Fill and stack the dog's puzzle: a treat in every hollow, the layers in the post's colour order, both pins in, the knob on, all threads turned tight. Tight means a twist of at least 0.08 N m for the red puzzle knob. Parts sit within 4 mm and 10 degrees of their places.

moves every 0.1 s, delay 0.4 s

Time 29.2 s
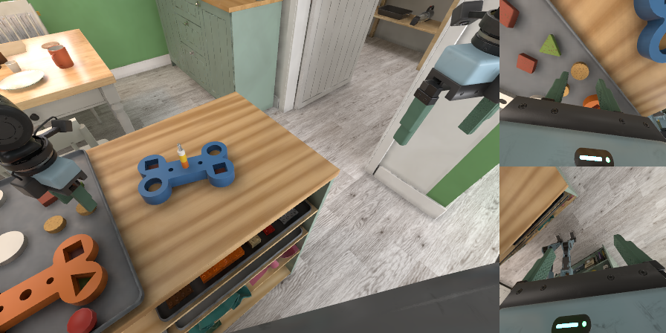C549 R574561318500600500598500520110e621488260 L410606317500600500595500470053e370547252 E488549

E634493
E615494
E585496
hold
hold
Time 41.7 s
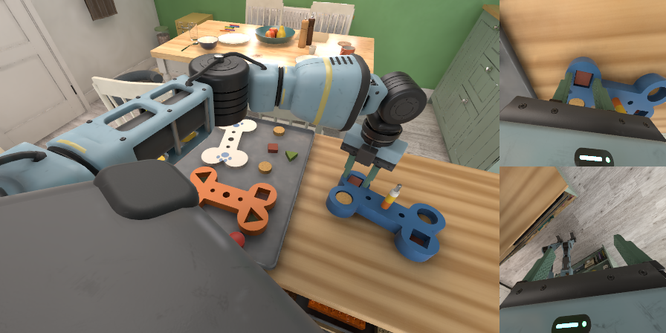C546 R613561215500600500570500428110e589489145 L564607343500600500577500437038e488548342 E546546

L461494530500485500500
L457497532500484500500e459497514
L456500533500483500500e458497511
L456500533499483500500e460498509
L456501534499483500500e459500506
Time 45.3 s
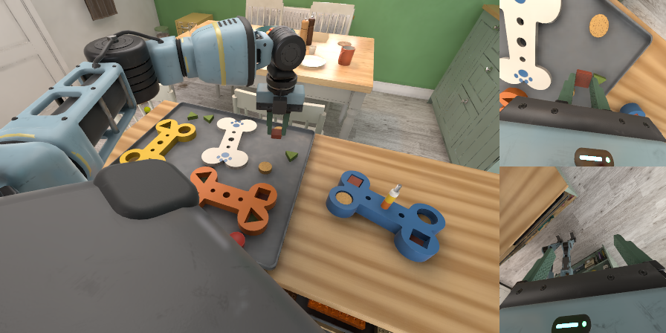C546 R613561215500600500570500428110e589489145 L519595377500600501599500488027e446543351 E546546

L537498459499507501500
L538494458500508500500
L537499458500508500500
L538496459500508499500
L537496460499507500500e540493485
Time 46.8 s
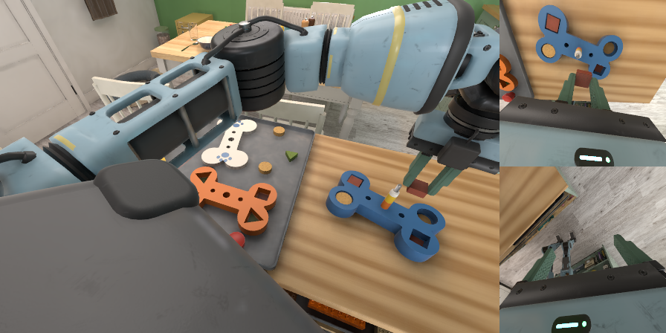C546 R613561215500600500570500428110e589489145 L576580314499600500585501447027e502534331 E546546

L501521499
L501510500500501500500
hold
hold
hold
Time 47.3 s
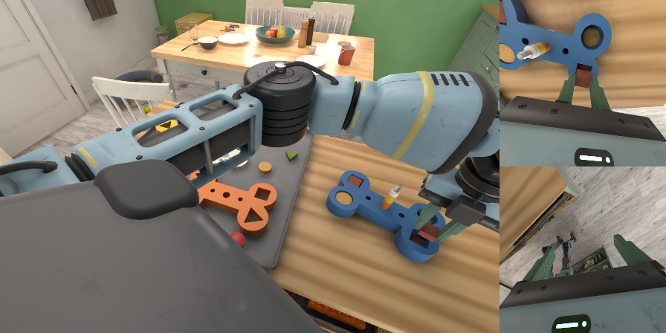C546 R613561215500600500570500428110e589489145 L584600305499600500578501437027e510545324 E546546

hold
L499502501
L499505501500499499500e498499502
L500507501
L501506501
L500507500
L500506500500500500511
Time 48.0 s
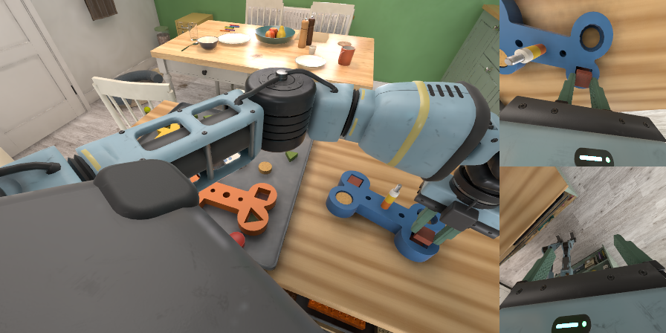C546 R613561215500600500570500428110e589489145 L584603305499600500577501436027e510546324 E546546

hold
hold
hold
hold
hold
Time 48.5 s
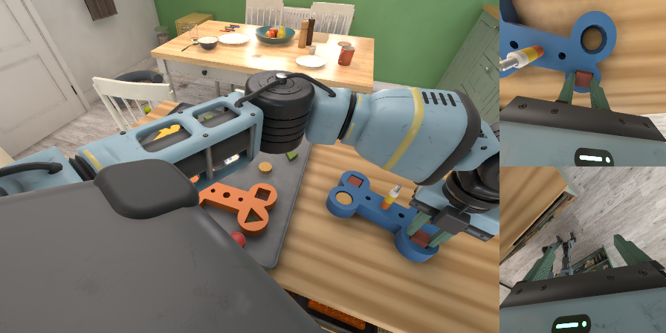C546 R613562215500600500570500428110e589489145 L584607306500600500578500437033e510548325 E546546

L500494500
L500485500
L499472501
L498461503500500501503
L495452507e496473503
L492451512e491473506
L485457523e485477512
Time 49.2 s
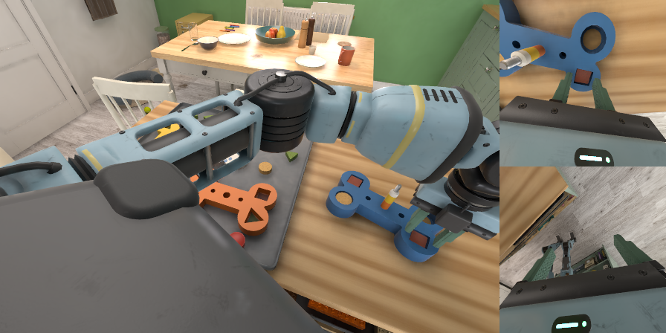C546 R613562215500600500570500428110e589489145 L584604306500600500578500437038e510546325 E546546

L479469533
L475487540
L472501544500500500503
L471509545
L471510545e467504521
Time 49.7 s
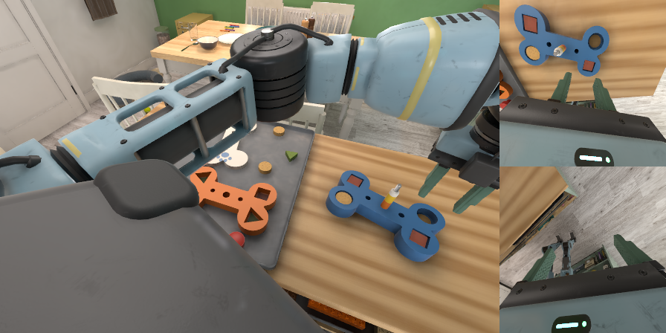C546 R613561215500600500570500428110e589489145 L581582310500600500578500437041e506534328 E546546

L470510546
L470509546
L471510545
L471510545500500500504
L471510545e475505510
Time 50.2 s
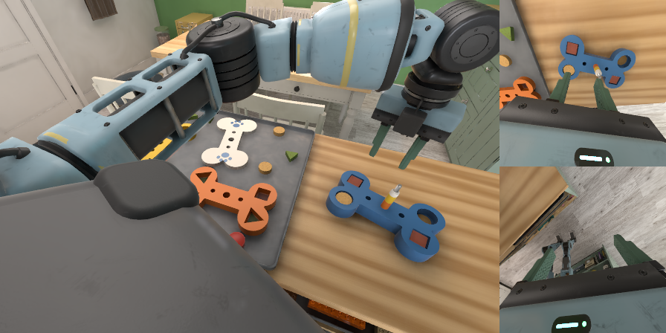C546 R613561215500600500570500428110e589489145 L565579335500600500578500437044e489535340 E546546

L471510546e477503508
L471509546e479503506
L471509546501500500500e482504505
L471510545e485504504
L471511545501500500503e487505503
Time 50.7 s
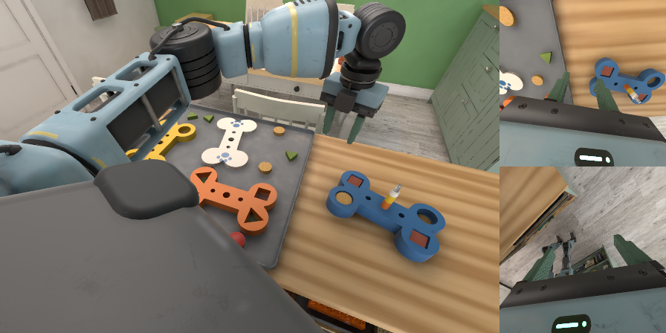C546 R613561215500600500570500428110e589489145 L549585359500600500578500437048e474538347 E546546

L472513544e491506502
L473519541e496508502
L479527533
L485532524
L492527513
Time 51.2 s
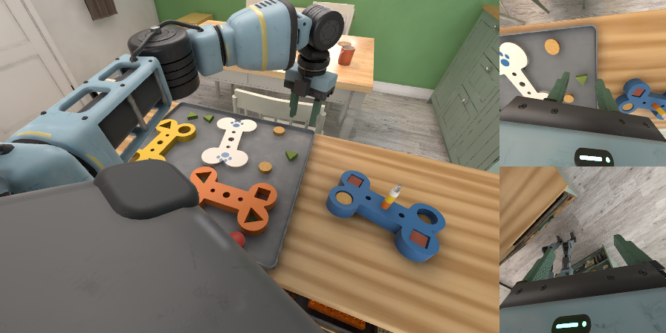C546 R613561215500600500570500428110e589489145 L533590384500600500578500437051e464540350 E546546

L497518505
L500508500
hold
L500500500
hold
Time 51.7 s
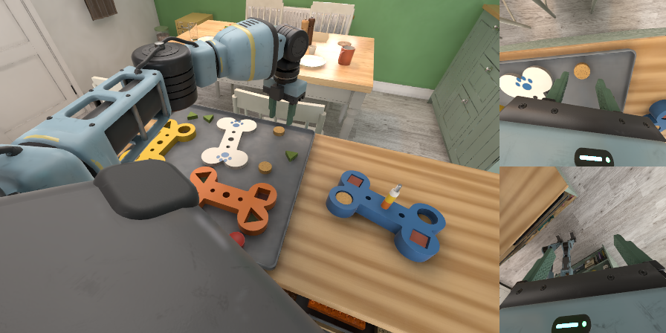C546 R613561215500600500570500428110e589489144 L523603399500600500578500437051e464547350 E546546

L501501500
L500503499
L500506499
L500511500
L500514500
L500512499
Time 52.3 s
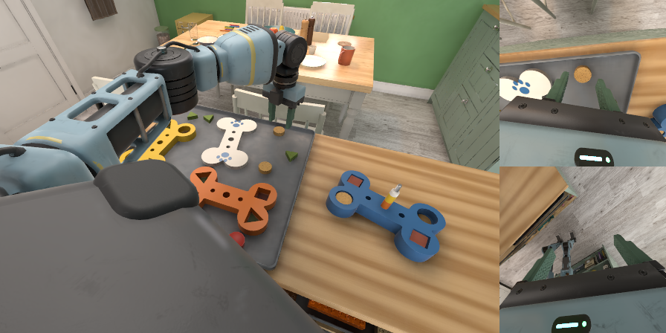C546 R613561215500600500570500428110e589489145 L523606400500600500578500437051e464548350 E546546

L500508499
L500504500
hold
hold
L500500500499500500482
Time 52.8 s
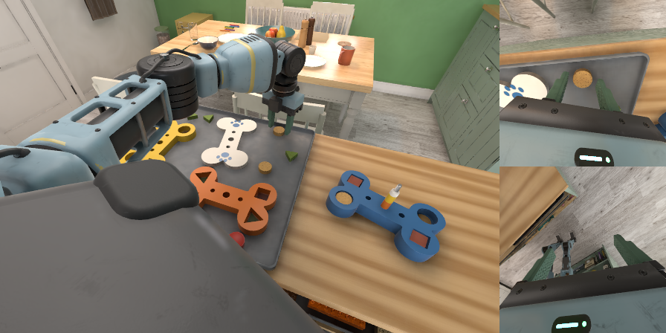C546 R613561215500600500570500428110e589489144 L523611399500600500578500437051e464550350 E546546

hold
hold
hold
L500499500501500500497
L500494500
L500486500
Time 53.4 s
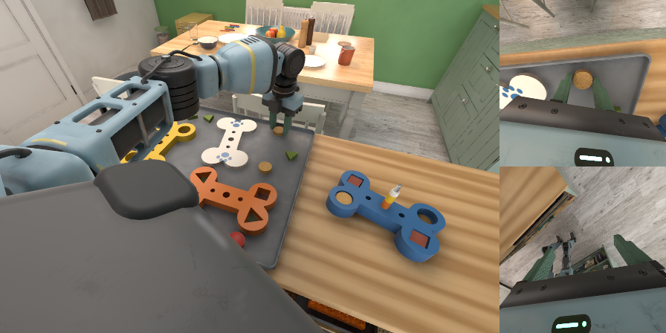C546 R613561215500600500570500428110e589489145 L523612399500600500578500437036e464551350 E546546

L501474499500499500500
L502462498e501480501
L504454495499499500500e502476500
L508452491e503477498
L514455484500499501500
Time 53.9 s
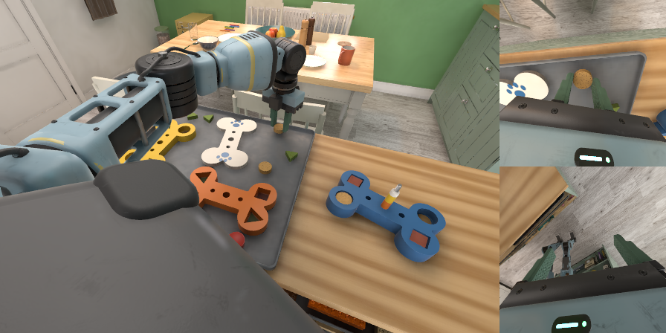C546 R613561215500600500570500428110e589489144 L523608399500600500578500437035e463550350 E546546

L520460478
L527473470500499500500
L531486464
L534495461499499500500
L535499461e519496493
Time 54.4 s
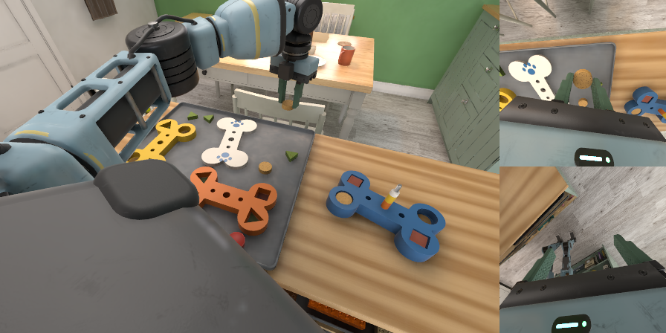C546 R613561215500600500570500428110e589489145 L528584394500600500579500439035e465538350 E546546

L535500460500499500500
L534499460500499500500
L534500461
L535500461499499500500
L535500461e529497485
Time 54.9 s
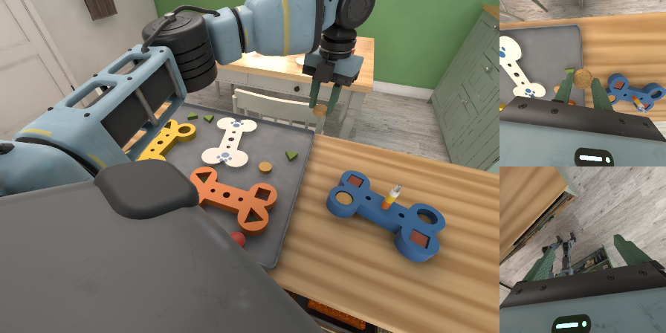C546 R613561215500600500570500428110e589489145 L545578374500600500580500440035e473535347 E546546

L535499460500499500500e530497483
L534498461e530498481
L535499460500499500500e532498477
L536499460500499499500e533497474
L535501461500499499500e532499472
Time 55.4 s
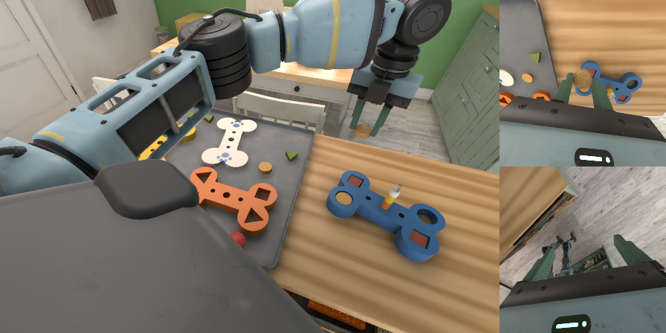C546 R613561215500600500570500428110e589489145 L564578353499600500581500441035e488534341 E546546

L534506462500499500500e532502468
L531514464500499500500e532506468
L526526470500499500500
L519538478500499500500
L512543487500499499500
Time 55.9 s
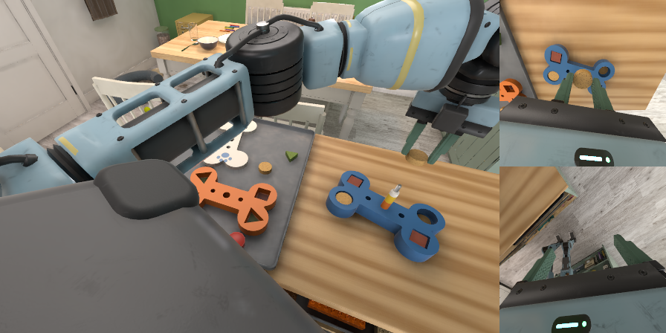C546 R613561215500600500570500428110e589489145 L583578331500600500582500443035e506533328 E546546

L506540494500499499500
L503529497
L501518499
L500508500
hold
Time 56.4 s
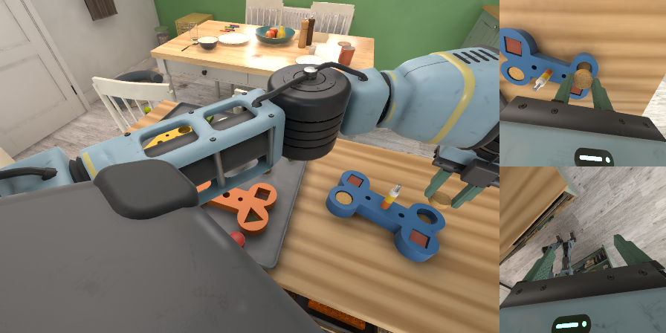C546 R613561215500600500570500428110e589489145 L594595319500600500583500445035e518541315 E546546

hold
hold
hold
L500503500
L500506500
L500508500500500501500
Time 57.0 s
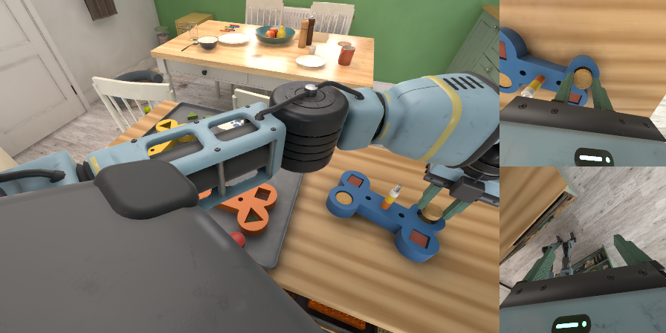C546 R613561215500600500570500428110e589489145 L595602318500600500583500445035e518546314 E546546

L500508500
L500507500
L500506500500500500512
hold
hold
hold
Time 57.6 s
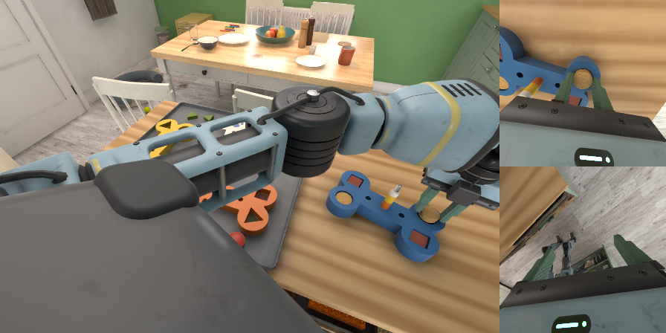C546 R613561215500600500570500428110e589489145 L595605318499600500583501445035e519548313 E546546

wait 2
L500494500
L500487500500502500500
L499474500500506500500e497483503
L497463500500510500504
L493455501500513500500
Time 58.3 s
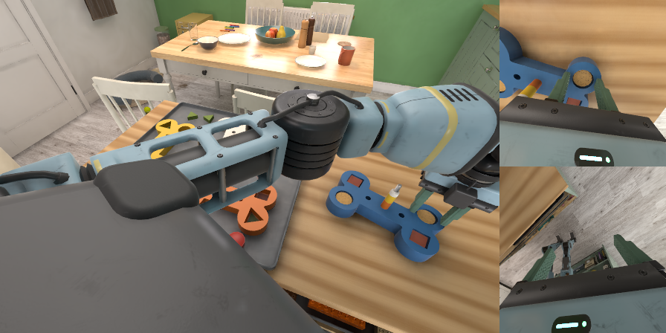C546 R613561215500600500570500428110e589489145 L595607318499600500583501445047e519549313 E546546

L487453502500514500500
L476458504500515500500
L466469505500515500504e468483534
L457485506500515500500e460491539
L451501506500515501500e458501538
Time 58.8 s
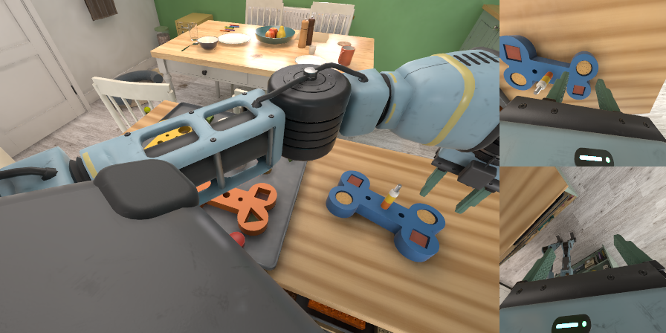C546 R613561215500600500570500428110e589489145 L593591319499600500575501434051e517540315 E546546

L449510507499515501500e454508536
L449513507499515501505e454509531
L449514507499514501500e453510527
L449514506500514500500e453510523
L449515506500515500500e453509519
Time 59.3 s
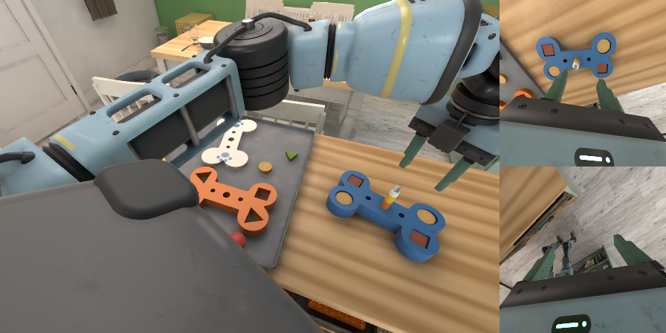C546 R613561215500600500570500428110e589489145 L577578321500600501556501417055e499533333 E546546

L450513507499515501504
L449514507499515501500
L449514507500515501500
L449513507500515501500
L450512507499515500505
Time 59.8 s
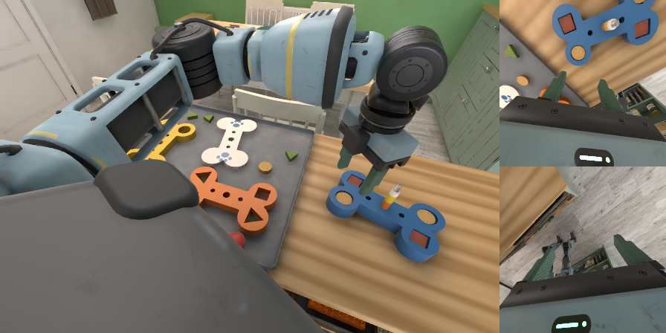C546 R613561215500600500570500428110e589489145 L547585325501600501528501404060e474538347 E546546

L450513507499515500500
L451512507500514500500e448503494
L451513506500514501500e446501491
L451513506500515501503
L455514506500514500500
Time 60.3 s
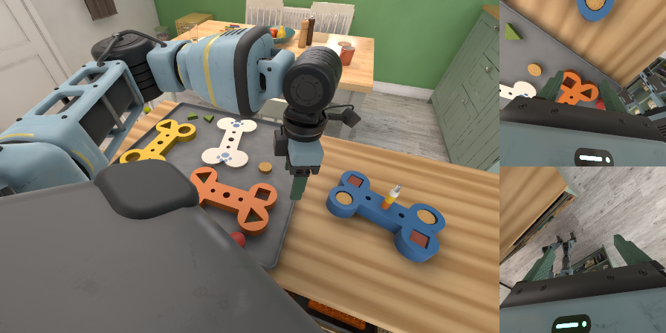C546 R613561215500600500570500428110e589489145 L519592328500600500500500400069e446543352 E546546

L463515505500512500500
L475515504500508501500
L487511502500504501500
L496506501500502500500
hold
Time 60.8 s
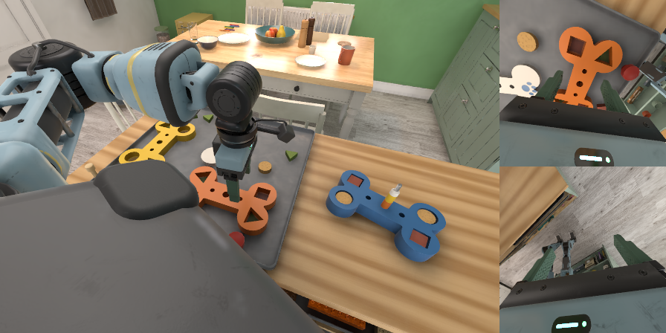C546 R613561215500600500570500428110e589489144 L492598332500600500473500404072e417545345 E546546

L500500500
hold
hold
L501504501
L502510502500500501500
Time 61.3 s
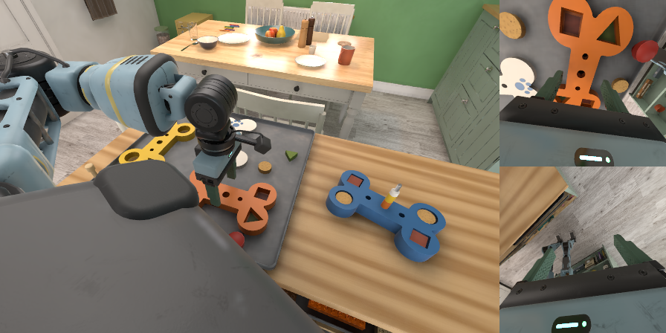C546 R613561215500600500570500428110e589489144 L485603333500600500464500407072e409546341 E546546

L501517502
L500520501
L500517501501499500500
L500511501
L500506500500500500500
hold
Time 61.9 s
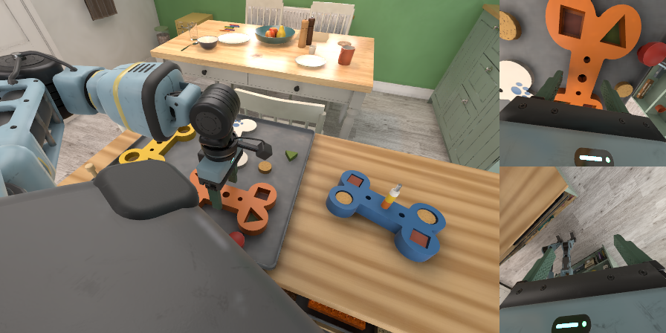C546 R613561215500600500570500428110e589489144 L485609333499600500464500407072e410547342 E546546

hold
L500500499500500500474
hold
hold
hold
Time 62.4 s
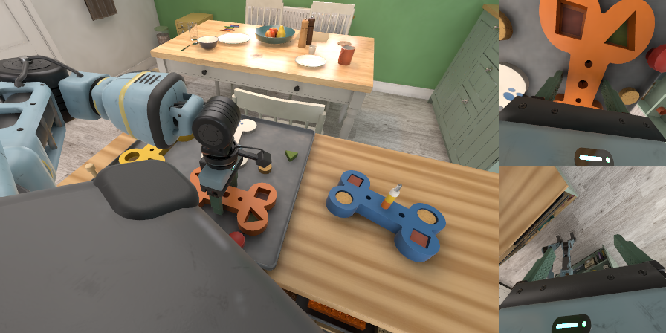C546 R613561215500600500570500428110e589489144 L485613333499600501465500406072e410549342 E546546

L500499500
L501493500
L502486500500501500500
L509475500500502500500
L518466498500503500500
L532466497500504500500e535489514
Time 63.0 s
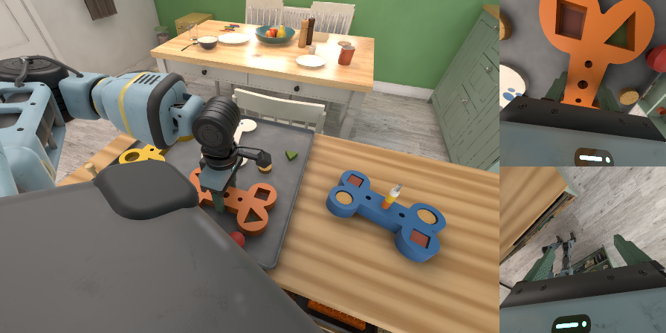C546 R613561215500600500570500428110e589489144 L485613333499600501465500406054e410549342 E546546

L542472495500505500500e547489516
L548478495500505500500e552492515
L550482494500505500500e555494512
L551483494500505500500e555493508
L551483495500504499500e553491503
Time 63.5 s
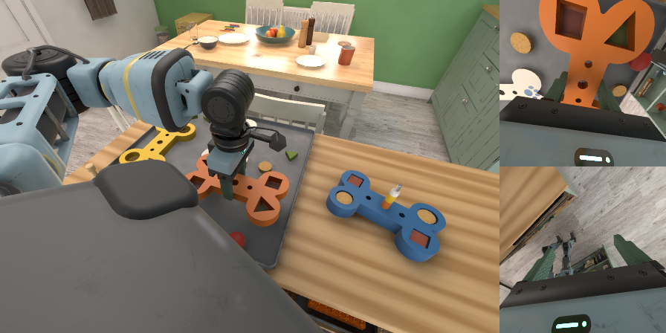C546 R613561215500600500570500428110e589489145 L494600333499600501461500408054e419546346 E546546

L551483495500504499500
L551483495500505499500
L551483494500505500500
L551483494500505500500
L551484494500505499500
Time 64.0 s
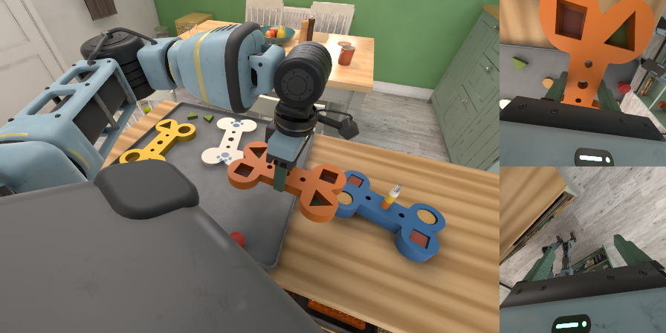C546 R613561215500600500570500428110e589489145 L521590330499600500453500412054e448542351 E546546

L550484495500505499500e547488482
L551486495501505499500e547487478
L551490495501504499500
L543505496501504499500
L533518497500504499500
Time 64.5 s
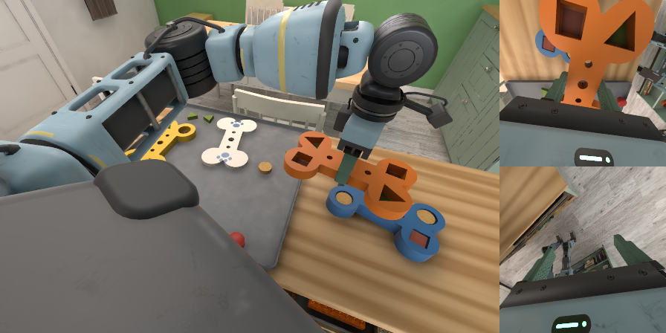C546 R613561215500600500570500428110e589489145 L549581327499600500445499417054e476537347 E546546

L518521500500503500500
L506516501
L500509501
hold
hold
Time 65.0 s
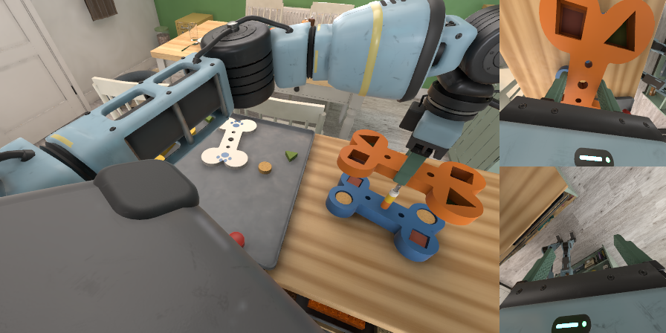C546 R613561215500600500570500428110e589489145 L573580324499600500438499422054e498536335 E546546

hold
L500505500
L500512500
L499517500
L500520500
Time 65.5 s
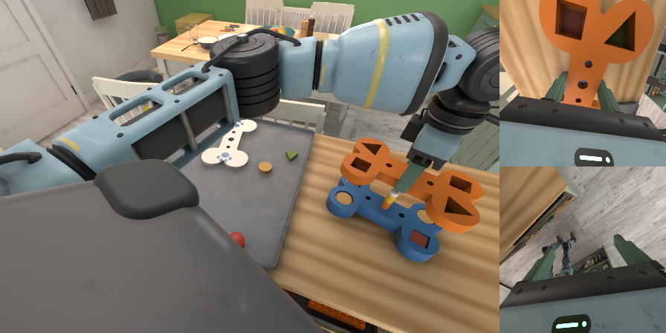C546 R613561215500600500570500428110e589489145 L574585324499600500437499422054e499538334 E546546

L500521500
L500521500e499508501
L500521500e498507501
L500521500
L500518500
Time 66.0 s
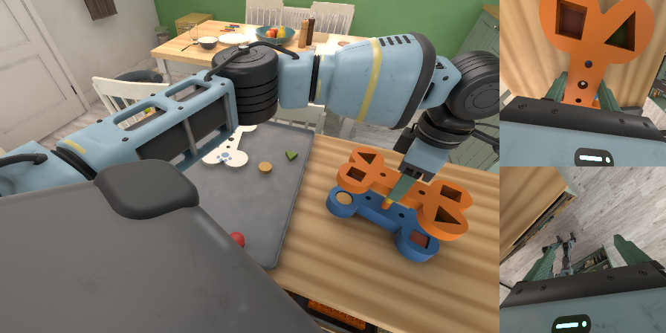C546 R613561215500600500570500428110e589489145 L574593325499600500437499422054e499542334 E546546

L500514500
L500507500
hold
hold
L499499500
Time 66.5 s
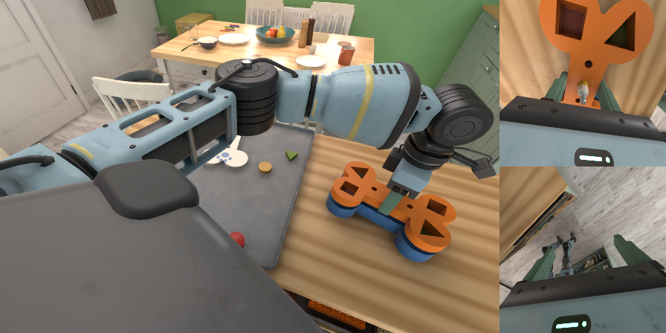C546 R613561215500600500570500428110e589489145 L574604324499600500437499422054e499547334 E546546

L499500500
L499502500
L500503500500500500514
L500502500
hold
hold
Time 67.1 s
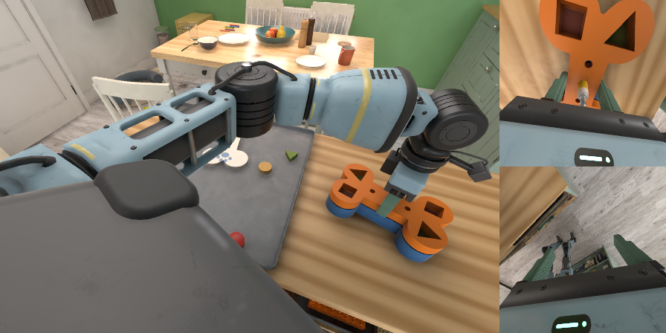C546 R613561215500600500570500428110e589489145 L574605324499600500437499422054e499548335 E546546

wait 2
L500494500
L500485500
L497473501
L491464502500499500497
L477465505500497500500e479480514
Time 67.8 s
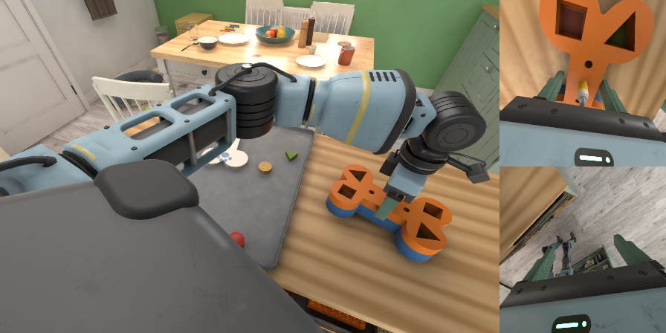C546 R613561215500600500570500428110e589489145 L574606324499600500437499422068e499549335 E546546

L463474507500497500500
L453487510500497500500
L449499511499497500500
L446506511499496501500
L446507511500496501494e448503516
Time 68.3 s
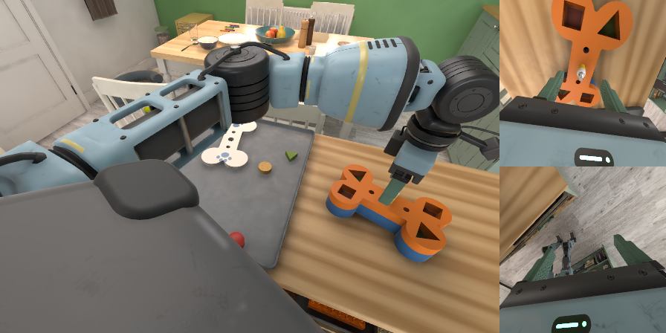C546 R613561215500600500570500428110e589489145 L569592326499600501439500421068e494541338 E546546

L447507511500497500500e448502512
L448507511499497500500e449503508
L447509511499497501500
L448507511500497501495
L448507511500496501500
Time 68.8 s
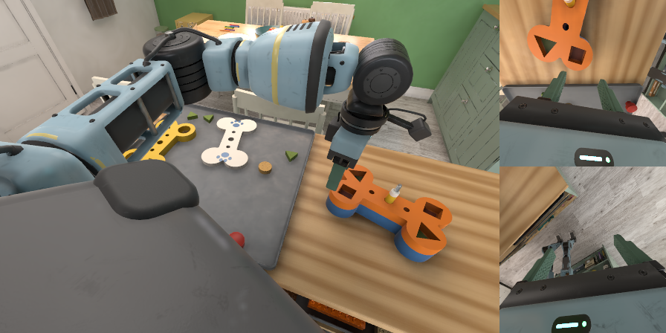C546 R613561215500600500570500428110e589489144 L542590331500600501444501417059e468541349 E546546

L448507511500496500500
L448507511500497500500
L448507511500497500496
L449506511500497501500
L448507511500496501500
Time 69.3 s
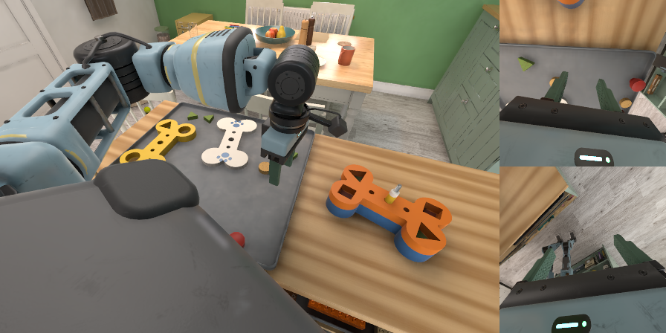C546 R613561215500600500570500428110e589489145 L514594337500600501449500414054e439544351 E546546

L449507511500496500500
L448507512500497500496
L447507512500497500500
L448508511500496500500
L453509510e466500466
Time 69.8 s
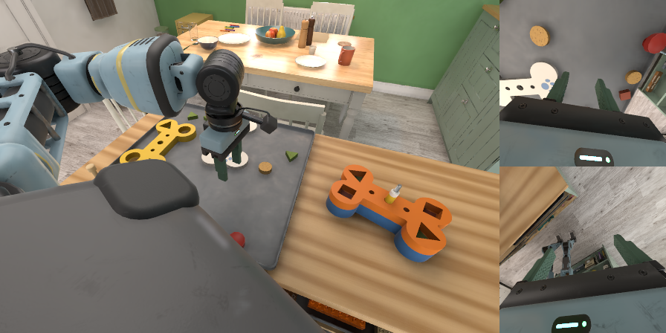C546 R613561215500600500570500428110e589489145 L485598343500600501455501411050e409545341 E546546

L459511509500497501500
L473511506
L486510503
L495506502
L499502501
